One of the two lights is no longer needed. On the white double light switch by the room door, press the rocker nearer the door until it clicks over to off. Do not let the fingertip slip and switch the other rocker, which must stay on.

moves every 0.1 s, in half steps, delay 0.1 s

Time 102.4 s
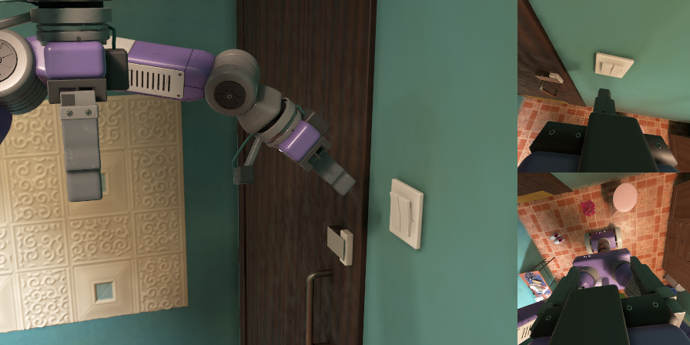C515 R458542398500600500527500404094e419509340 L532566479570568520528500404000e416523466

L538530512
L547536517
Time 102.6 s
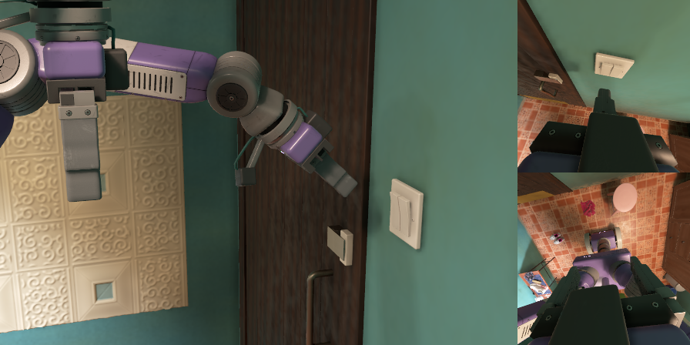C515 R458542398500600500527500404094e419509340 L534568479570568520528500404000e418524466

L547530517
L538518512
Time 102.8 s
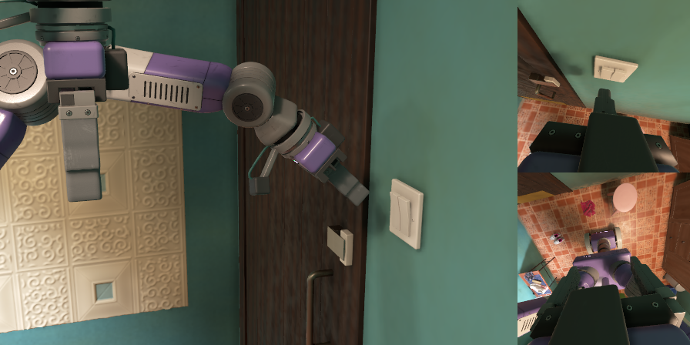C515 R458542398500600500527500404094e419509340 L539572481570569520528500404000e423528466

L528508507
L521502505
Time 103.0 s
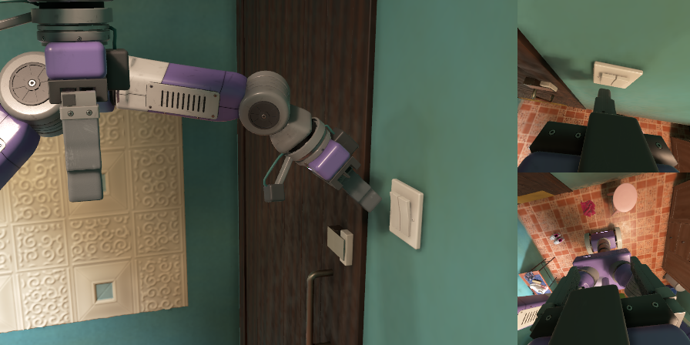C515 R458542399500600500527500404094e419509340 L544574482570569520528500404000e428531466

L518502505
L517500504
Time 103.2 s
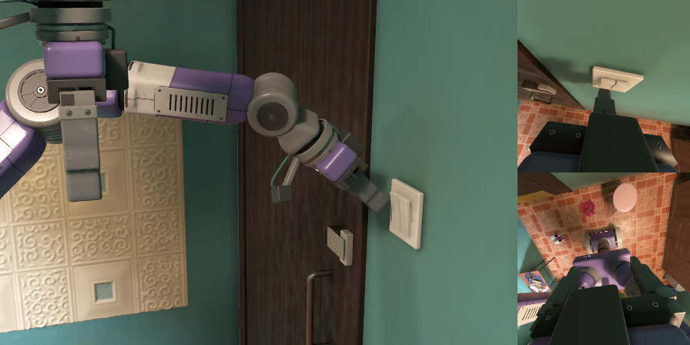C515 R458542398500600500527500404094e419509340 L546575483570569520528500404000e430533466

L515500505
L514498504
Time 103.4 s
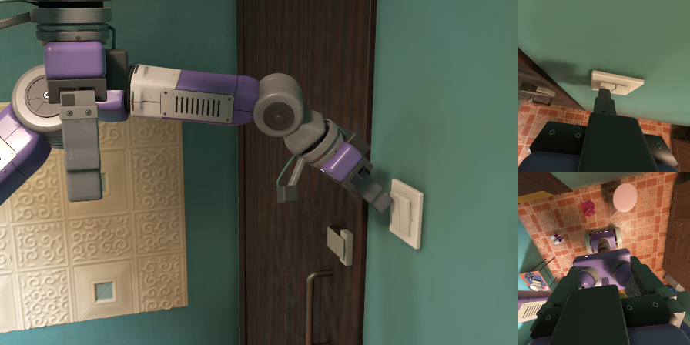C515 R458542398500600500527500404094e419509340 L548575484570569520528500404000e432535466

L517500504
hold
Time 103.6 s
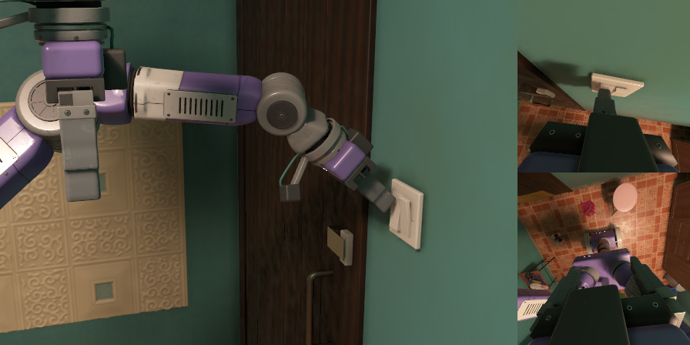C515 R458542398500600500527500404094e419509340 L549574484570568520528500404000e434536466

hold
hold
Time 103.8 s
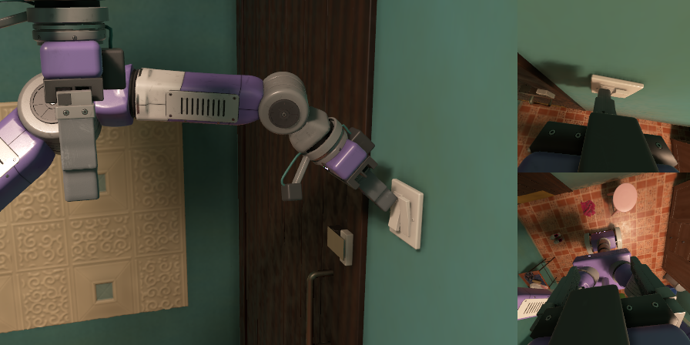C515 R457542398500600500527500404094e419509340 L549574484570569520528500404000e434537466

L494502497
L475502493501502499540
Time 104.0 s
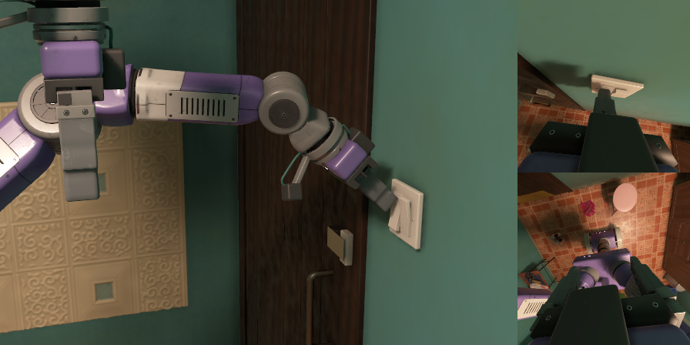C515 R458542398500600500527500404094e419509340 L549574484570569520528500404000e434537466

L448498485501500499540
L426488481500500500540e430448506
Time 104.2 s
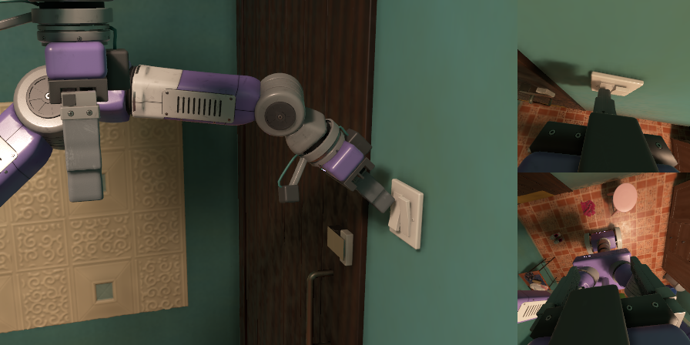C515 R459542399500600500527500404094e419509340 L547575483570568520527500404000e431534466

L415482477500500500540e422448506
L416484479500500500540e421450499
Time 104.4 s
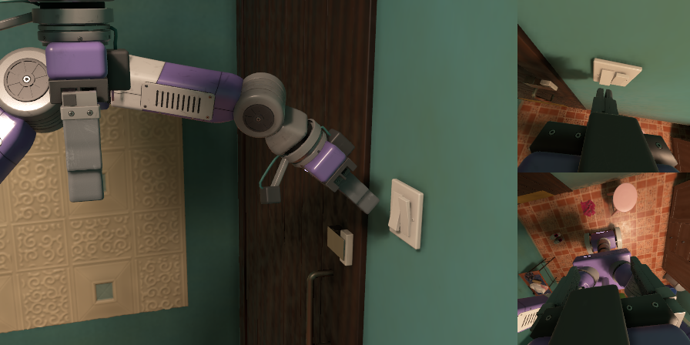C515 R458542398500600500527500404094e419509340 L537573480570568520527500404017e419525467

L429484481499500501540
L441486483499500501540
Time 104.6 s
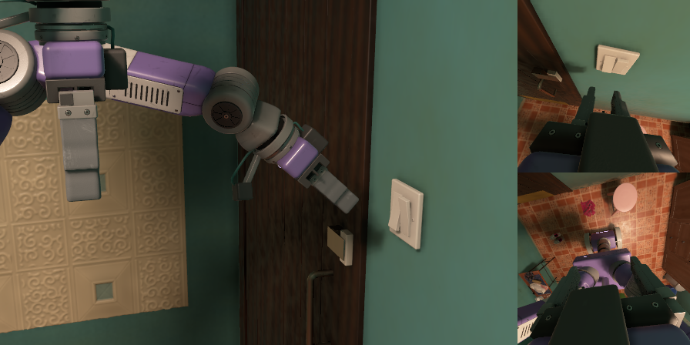C515 R458542398500600500527500404094e419509340 L530572478571568521527500404039e414522466

L460488488499500501540
L476492495
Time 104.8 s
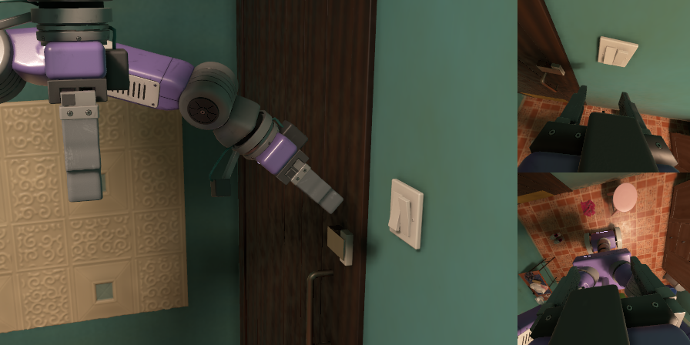C515 R458542398500600500527500404094e419509340 L523570477571568520527500404068e408519466

L490498498
hold
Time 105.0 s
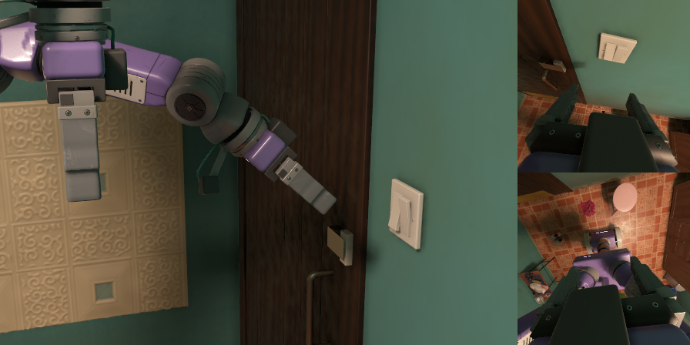C515 R458542398500600500527500404094e419509340 L520569476571568520527500404093e405517465

hold
hold
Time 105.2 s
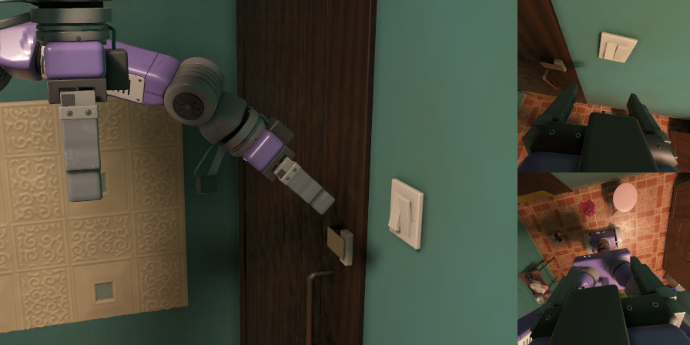C515 R458542398500600500527500404094e419509340 L520569476570568520528500404093e405517465

hold
hold
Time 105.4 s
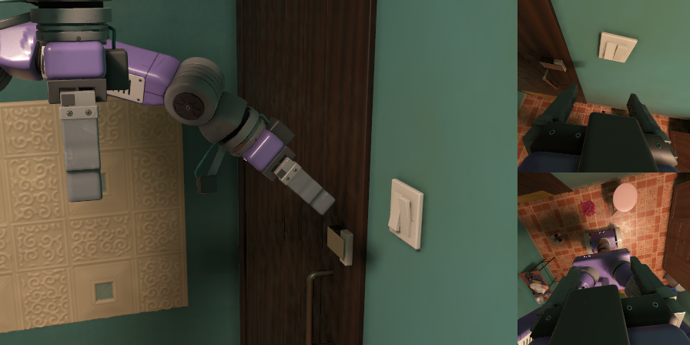C515 R458542398500600500527500404094e419509340 L520569476570568520528500404093e405517465

hold
hold
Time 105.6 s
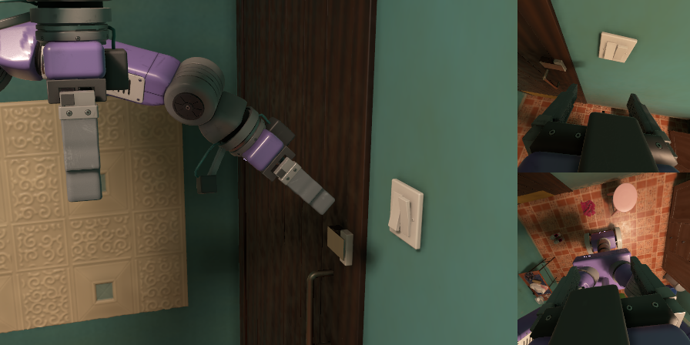C515 R458542398500600500527500404094e419509340 L520569476570568520527500404093e405517465

hold
hold
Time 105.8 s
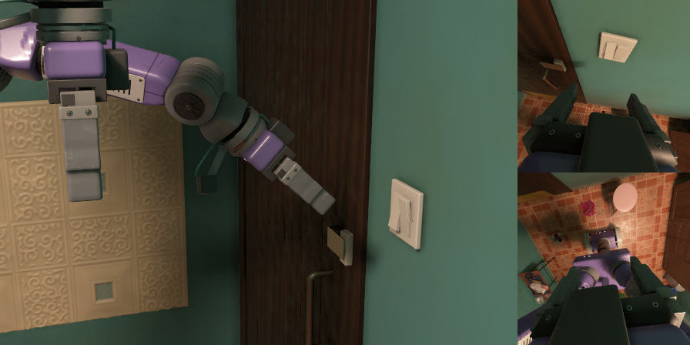C515 R458542398500600500527500404094e419509340 L520569476570568520527500404093e405517465

done
